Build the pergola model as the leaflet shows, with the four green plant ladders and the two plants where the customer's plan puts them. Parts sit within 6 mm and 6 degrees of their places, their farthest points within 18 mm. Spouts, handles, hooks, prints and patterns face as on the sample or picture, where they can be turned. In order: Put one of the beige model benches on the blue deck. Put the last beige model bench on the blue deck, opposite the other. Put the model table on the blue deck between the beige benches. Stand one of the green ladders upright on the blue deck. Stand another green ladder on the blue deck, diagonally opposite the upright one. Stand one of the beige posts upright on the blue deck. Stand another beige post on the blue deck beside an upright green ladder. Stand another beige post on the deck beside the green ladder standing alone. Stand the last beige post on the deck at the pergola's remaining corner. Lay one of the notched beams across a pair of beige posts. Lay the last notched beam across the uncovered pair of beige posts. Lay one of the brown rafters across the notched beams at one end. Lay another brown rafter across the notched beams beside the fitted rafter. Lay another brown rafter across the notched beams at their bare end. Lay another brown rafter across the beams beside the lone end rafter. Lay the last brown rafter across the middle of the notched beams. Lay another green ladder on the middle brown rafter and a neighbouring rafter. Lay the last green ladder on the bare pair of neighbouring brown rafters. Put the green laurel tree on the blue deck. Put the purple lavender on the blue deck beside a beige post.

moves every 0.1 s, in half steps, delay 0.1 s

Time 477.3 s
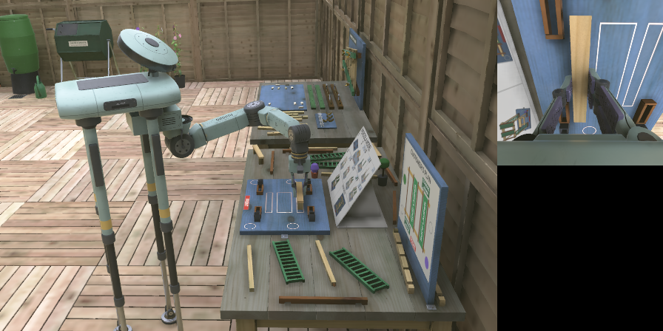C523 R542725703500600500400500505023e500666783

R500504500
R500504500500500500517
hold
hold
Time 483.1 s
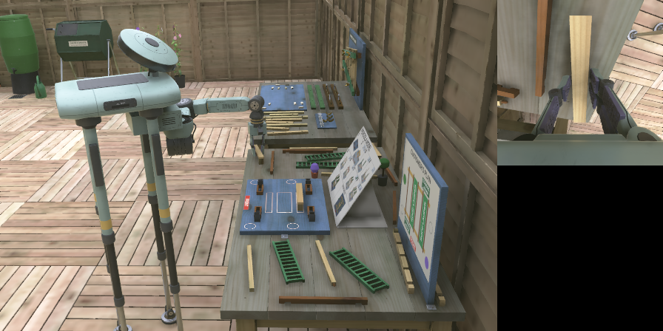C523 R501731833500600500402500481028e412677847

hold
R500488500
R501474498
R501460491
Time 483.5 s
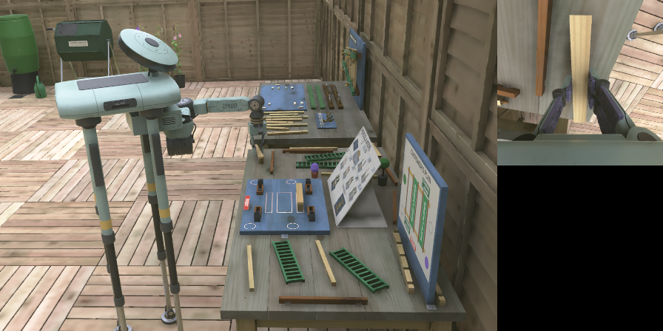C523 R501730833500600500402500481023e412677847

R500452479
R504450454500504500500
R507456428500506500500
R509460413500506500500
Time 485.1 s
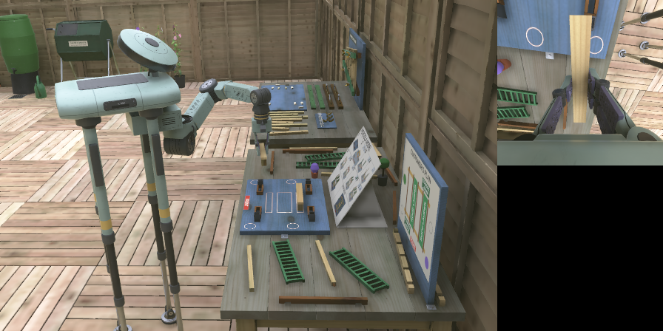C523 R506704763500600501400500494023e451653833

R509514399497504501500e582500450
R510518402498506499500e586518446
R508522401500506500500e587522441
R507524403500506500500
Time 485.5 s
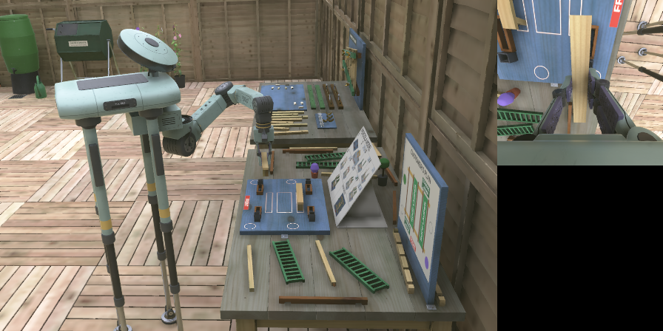C523 R508707741500600501400500498023e470655822

R509526404498506499500
R509530404498506499500
R508534405498506499500
R508536414
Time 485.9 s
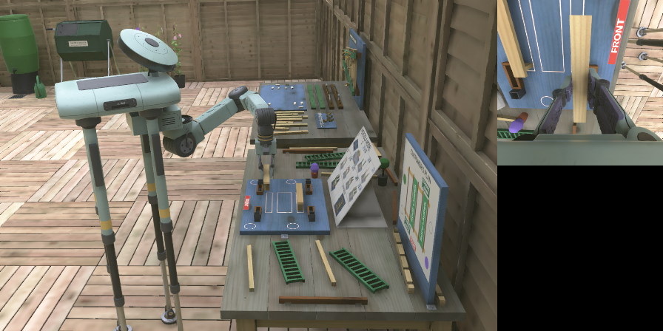C523 R510713720500600501400500503023e485656806

R506536430498502499500
R505530459
R502524485
R502514497
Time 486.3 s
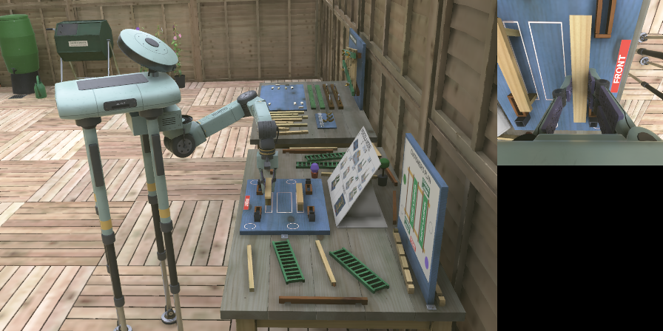C523 R511721704500600501400500505023e494658793

hold
R502502501
hold
hold
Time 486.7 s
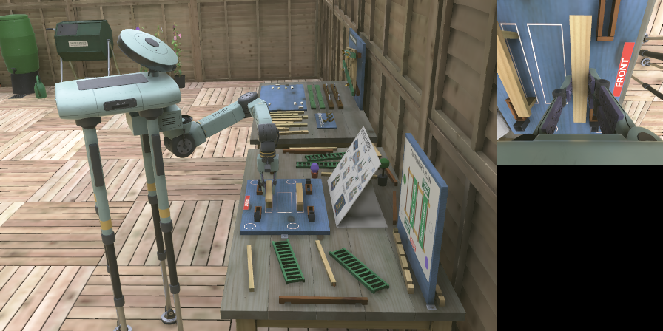C523 R511723704500600500400500505023e494659792

hold
R499504502
R499508502
R499510502500502500500
R500512500
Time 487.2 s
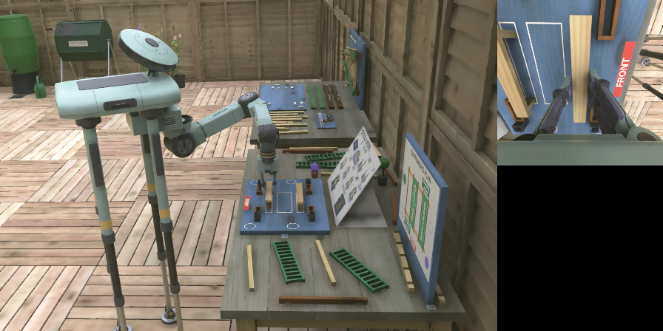C523 R511723704500600500400500505023e494659793

R500510500
R500508500
R500506500
R500504500500500500517
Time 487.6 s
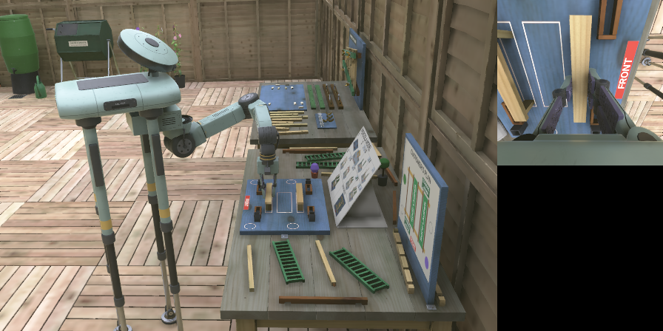C523 R511726704500600500400500506023e495660793

hold
hold
hold
hold
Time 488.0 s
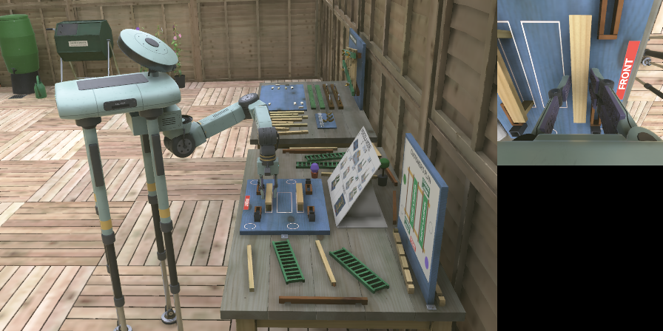C523 R511726704500600500400500506037e495660793

hold
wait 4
R500488500
R500474500
R502458504
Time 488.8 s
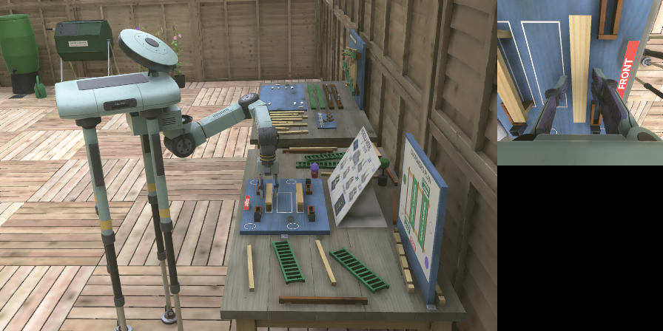C523 R511725704500600500400500506041e495660793

R507448511500500500540
R521454533502498501540
R536466558504498500540
R547476575507498500500
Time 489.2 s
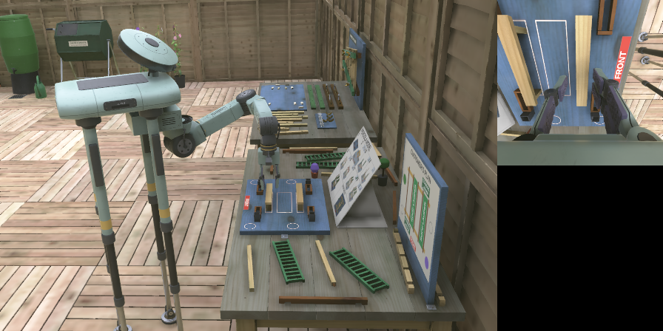C523 R513715708500600501400500505046e492656795

R552478583509498501500
R553480585509498501500
R554482586510498499500
R554484586508498498500
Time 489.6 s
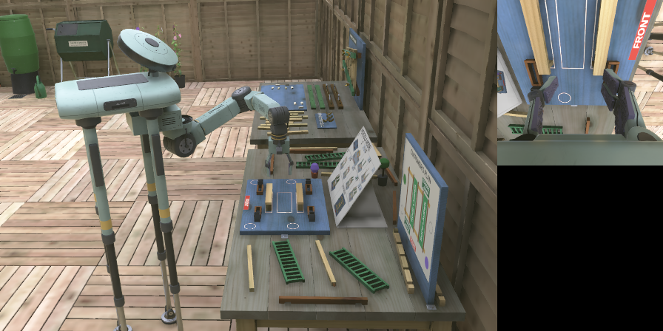C523 R524710725500600506400499504080e487655803

R554482586508498498500
R553482585510498499500
R554482586510498499500
R554482586509498501500
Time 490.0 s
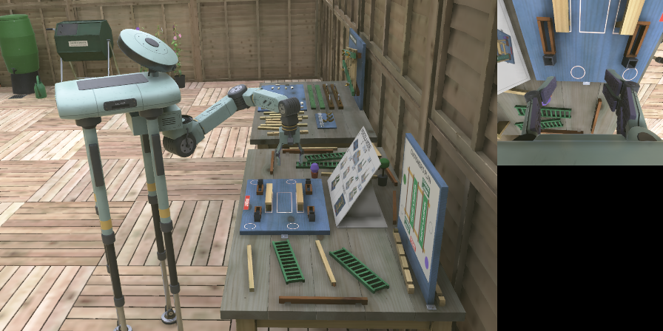C523 R536706744500599512400500502081e482654809

R554482586509498501500
R554484586510498499500
R553484584510498499500
R555482585510498499500
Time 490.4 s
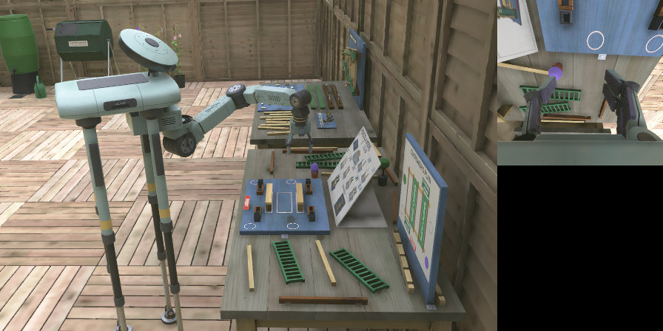C523 R548703763500598518400499501081e481653811

R555484585510498499500
R554486586510498499500
R554488586508498498500
R555490585508498498500
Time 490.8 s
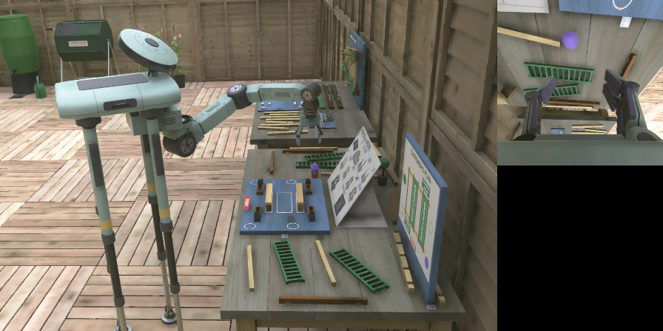C523 R560699782499597524400499499081e482653809

R555496585510498499500
R552502578508498498500
R544508564505500499500
R529514542
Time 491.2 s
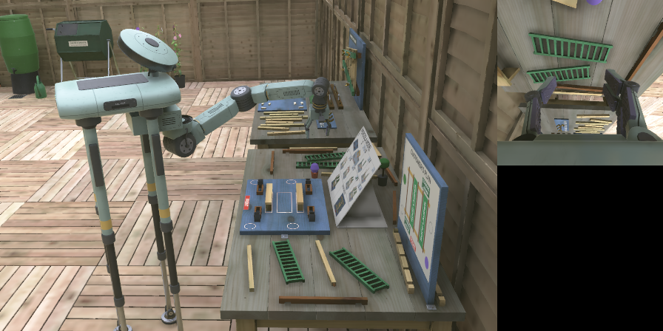C523 R572698801498596529400499497081e486655804

R517520519504500498500
R507514504
R503504499
hold
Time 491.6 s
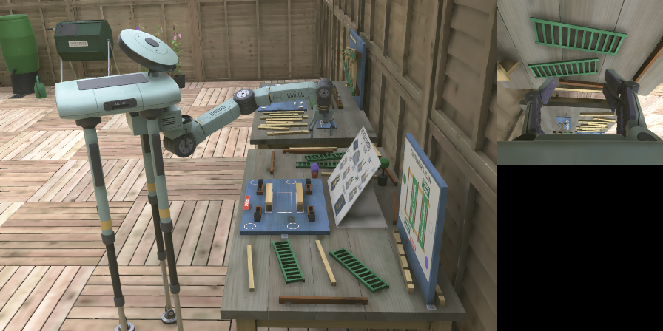C523 R576701807499595531400500497081e489658803

hold
hold
hold
B502499500
B511495500
